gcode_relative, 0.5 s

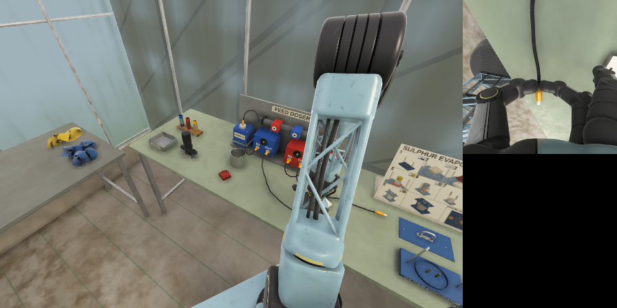R 329 -323 902, 1 -3 -100, 20 -98 3, 0, tips 0 -14 157, 30 106 171, 0 9 160, -30 103 173. Base. Head -23 41. Camera 18 170 1704, 70 -30 -65, -39 -92 0

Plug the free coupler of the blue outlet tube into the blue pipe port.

G91 G1 X0.2 Y0.0 Z2.2
M100 (index) 0.0 -6.8 2.6
